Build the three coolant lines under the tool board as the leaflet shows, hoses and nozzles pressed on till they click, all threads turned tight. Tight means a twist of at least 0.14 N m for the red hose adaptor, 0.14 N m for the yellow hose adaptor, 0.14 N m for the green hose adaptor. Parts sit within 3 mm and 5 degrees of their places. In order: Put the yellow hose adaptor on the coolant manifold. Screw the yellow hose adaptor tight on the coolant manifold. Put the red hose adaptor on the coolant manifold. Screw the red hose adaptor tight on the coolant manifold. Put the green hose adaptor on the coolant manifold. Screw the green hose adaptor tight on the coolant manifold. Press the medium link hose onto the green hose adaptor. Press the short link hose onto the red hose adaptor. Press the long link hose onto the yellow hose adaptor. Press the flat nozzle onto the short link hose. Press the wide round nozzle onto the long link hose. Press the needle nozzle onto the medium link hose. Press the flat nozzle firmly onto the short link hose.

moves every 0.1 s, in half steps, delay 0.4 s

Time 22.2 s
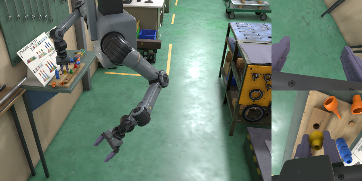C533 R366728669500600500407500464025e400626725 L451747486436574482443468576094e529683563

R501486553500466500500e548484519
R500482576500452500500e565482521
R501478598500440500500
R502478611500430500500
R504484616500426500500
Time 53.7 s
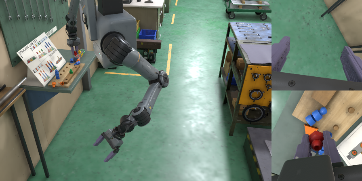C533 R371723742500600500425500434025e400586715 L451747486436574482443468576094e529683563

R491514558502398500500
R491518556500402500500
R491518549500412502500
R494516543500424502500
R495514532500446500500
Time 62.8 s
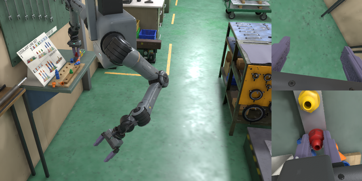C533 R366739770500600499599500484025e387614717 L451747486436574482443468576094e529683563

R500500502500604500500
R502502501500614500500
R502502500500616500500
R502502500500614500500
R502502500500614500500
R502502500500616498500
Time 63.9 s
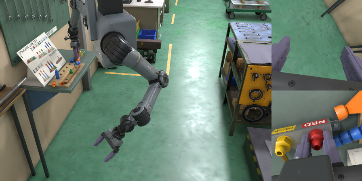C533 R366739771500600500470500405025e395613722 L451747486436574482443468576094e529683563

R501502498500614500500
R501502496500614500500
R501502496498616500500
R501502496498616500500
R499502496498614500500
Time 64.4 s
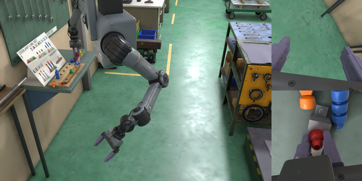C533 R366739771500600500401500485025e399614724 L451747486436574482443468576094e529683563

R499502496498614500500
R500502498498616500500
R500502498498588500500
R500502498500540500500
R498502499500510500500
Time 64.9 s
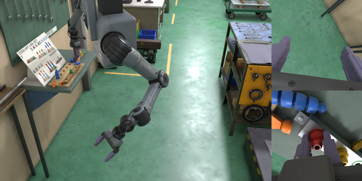C533 R367739771500600500443500582025e403615725 L451747486436574482443468576094e529683563

hold
hold
R498500499498498500511
hold
hold
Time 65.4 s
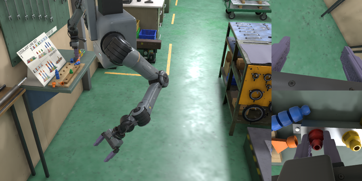C533 R367739770500600500492500600025e404616726 L451747486436574482443468576094e529683563

hold
hold
hold
R502500501500476500500
R502500500500430500500
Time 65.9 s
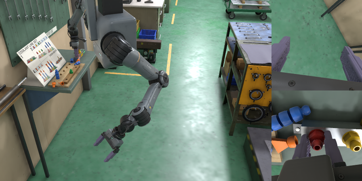C533 R366739770500600499492501600036e404616726 L451747486436574482443468576094e529683563

R500500500500400502500
R500500500502394501500
R500500500502392500500
R500500500500392500500
R500500500500394500500
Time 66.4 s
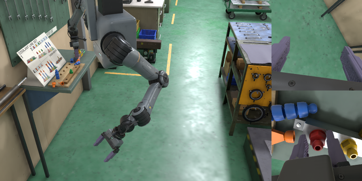C533 R366739770500600499457501590036e403616726 L451747486436574482443468576094e529683563

R500500500500392500500
R500500500500392500500
R500498500500392500500
R498500500500392502500
R498500500500392502500
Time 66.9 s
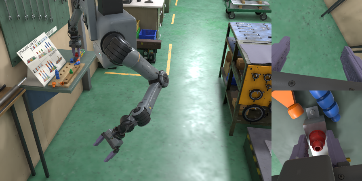C533 R366739770500600500400500509036e401615725 L451747486436574482443468576094e529683563

R502500500500392500500
R500500500500394500500
R498500500500394500500
R500500502500392500500
R500500502500392502500
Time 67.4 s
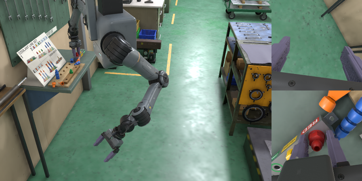C533 R366739770500600500443500418036e397613723 L451747486436574482443468576094e529683563

R500500500500392502500
R500500500500392500500
R500500500500392500500
R500500500500418500486
R500500500500462500500
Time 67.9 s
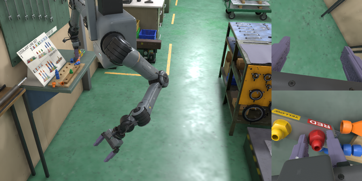C533 R366739770499600500543500410036e393613721 L451747486436574482443468576094e529683563

hold
hold
hold
hold
hold
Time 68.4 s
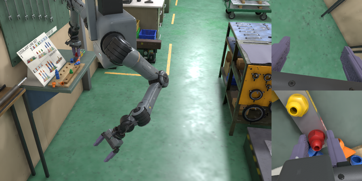C533 R366739770500600500591500458036e389614719 L451747486436574482443468576094e529683563

hold
R500500500500528500500
R500500500500574500500
R500500500500604500500
R502500500500614500500
R502500500500616500500
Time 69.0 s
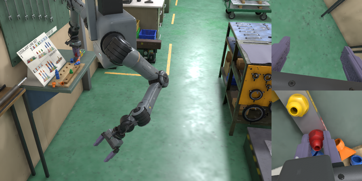C533 R366739770500600500589500455025e389614719 L451747486436574482443468576094e529683563

R502500500500614500500
R502500500500614500500
R501500498498614500500
R501500498498616500500
R501500498498616499500
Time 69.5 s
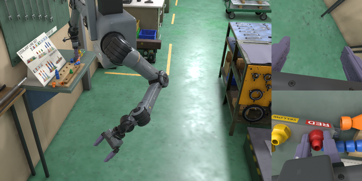C533 R366739770500600500508500400025e394613721 L451747486436574482443468576094e529683563

R501500498498616499500
R501500498500614500500
R501500498500614500500
R501500498498616500500
R500500498498616500500
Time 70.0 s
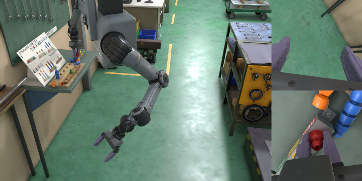C533 R366739771500600500414500449025e399614724 L451747486436574482443468576094e529683563

R500500498498616500500
R500500498498614500500
R500500498498614500500
R500500498498614500500
R500500498498616500500
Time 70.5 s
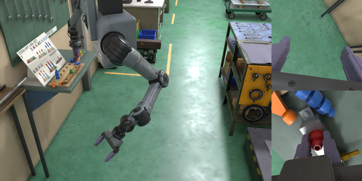C533 R366739771500600500416499555025e402615725 L451747486436574482443468576094e529683563

R500500498498616500500
R500500498498616500500
R500500498498614500500
R500500498498614500500
R500500498498588500500
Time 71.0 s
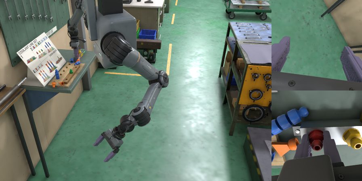C533 R366739770500600500512500599025e404617726 L451747486436574482443468576094e529683563

R500500498498542500500
hold
hold
R500500498500500500511
hold
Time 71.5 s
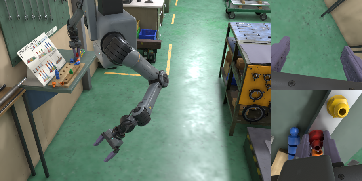C533 R366739770500600500588500548025e406618727 L451747486436574482443468576094e529683563

hold
hold
R500500502500492500500
R500500502500454500500
R500500500500412500500
R500500500500394500500
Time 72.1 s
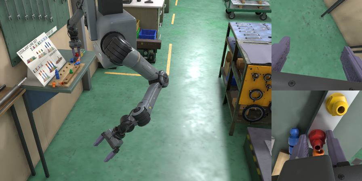C533 R366739770500600500589500546036e406618727 L451747486436574482443468576094e529683563

R500500500500392500500
R500500500500392500500
R500500500500392500500
R500500500500392502500
R502500500500392502500
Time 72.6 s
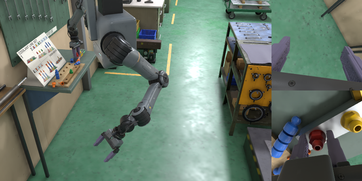C533 R366739770500600500541500591036e405618726 L451747486436574482443468576094e529683563

R500500502500394500500
R498500500500392500500
R500500500500392500500
R500500500502394500500
R500500500500392502500
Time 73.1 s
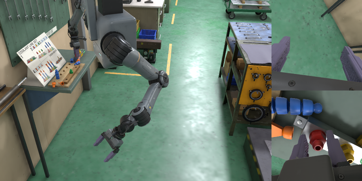C533 R367739770499600499441500581036e403616726 L451747486436574482443468576094e529683563

R500500500500392500500
R500498500500392500500
R500498500500392502500
R500500500500392502500
R500500500500392500500
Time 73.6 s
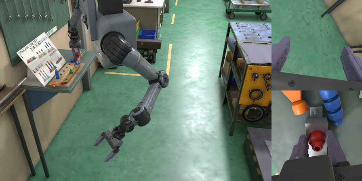C533 R367739770500600500401500490036e400615724 L451747486436574482443468576094e529683563

R500500500500392500500
R500500500500400500486
R500500500500440500500
R500500500500480500500
hold
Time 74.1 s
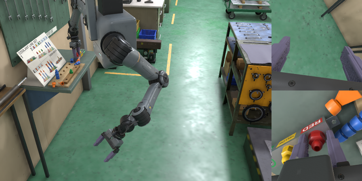C533 R366739770500600500460500409036e397614723 L451747486436574482443468576094e529683563

hold
hold
R500500498500508500500
R500500498500548500500
R500500498500590500500
R500500498500608500500
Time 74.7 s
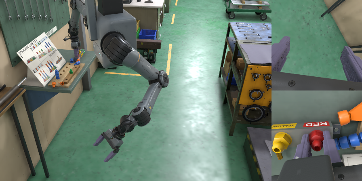C533 R367739770500600500496500400025e395614722 L451747486436574482443468576094e529683563

R500500500500612500500
R500500500500612500500
R500500500500612500500
R500500500500612500500
R500500500500610500500
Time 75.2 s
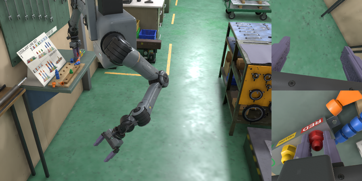C533 R366739770500600500443500418025e397614723 L451747486436574482443468576094e529683563

R500500500500610500500
R500500500500610500500
R500500500500610500500
R500500500498610500500
R502500500498610500500
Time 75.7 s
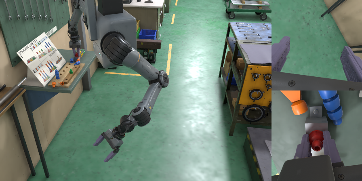C533 R366739770500600500401500512025e401615725 L451747486436574482443468576094e529683563

R502500500500610500500
R502500500500610498500
R501500498500612498500
R501500498500612500500
R501500498498602500500
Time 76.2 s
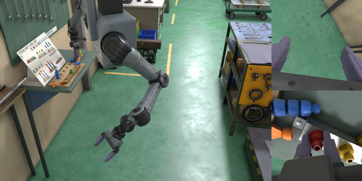C533 R366739770499600500463500593025e403617726 L451747486436574482443468576094e529683563

R501500498498564500500
hold
hold
hold
R500500500500502500514
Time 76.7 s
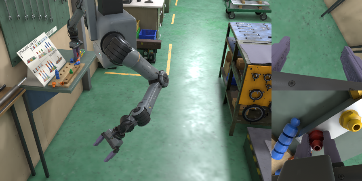C533 R366740771500600500561500579026e405618727 L451747486436574482443468576094e529683563

hold
hold
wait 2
R500500500500502500500
R500496500
R500490500
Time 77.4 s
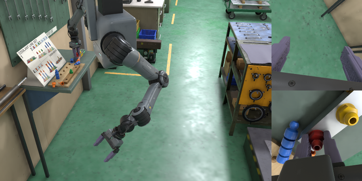C533 R367740770500600500568500574027e406618727 L451747486436574482443468576094e529683563

R500476500
R500460500
R498450500
R500446500
R500452500
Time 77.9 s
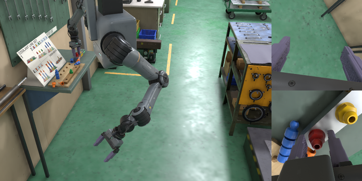C533 R367738770500600500569500573041e406617727 L451747486436574482443468576094e529683563

R500466500
R500482500
R500492500
hold
hold
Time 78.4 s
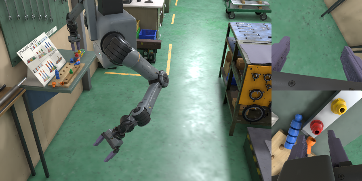C533 R366726770499600500569500573041e410608727 L451747486436574482443468576094e529683563

hold
Le507496496
Le519488487
hold
hold
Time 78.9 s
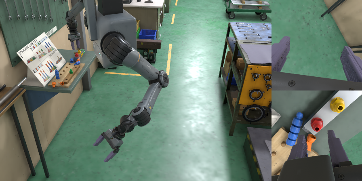C533 R366723770500600500569500573041e411606727 L451747486436574482443468576094e529683563

hold
hold
B497503509
B491507525
B484512542
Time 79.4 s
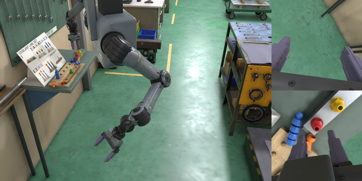C533 R366723770500600500569500573041e411606727 L451747486436574482443468576094e532682562

B479516554
B477517559
B479516556
B483513546
B489508530
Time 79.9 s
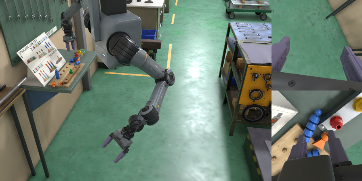C533 R356723759499600500561501579041e406606721 L467747484438574476436468570094e538682566

B495503512
hold
hold
hold
hold
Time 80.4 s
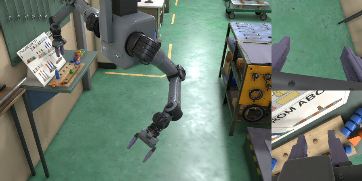C533 R341723735500600500547500588041e395606705 L497747483442574466425468558094e554682577

hold
R500500500
hold
hold
R508496490500490500500
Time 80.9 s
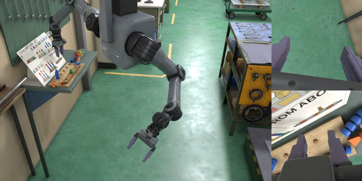C533 R341723736500600500547500588041e395606705 L496747483442574466425468558094e554682577

R517492475500478500500
R530488456500460500500
R544488436500444500500
R557492420500428500500
R564498408500418500500
R567510405500414500500
R564522408500416498500
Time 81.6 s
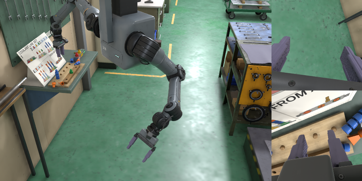C533 R345721730500600500531500595041e398601705 L496747483442574466425468558094e555682577

R556528418500426498500
R547528433498440500500
R534524453498458500500
R520516471500474498500
R507508486
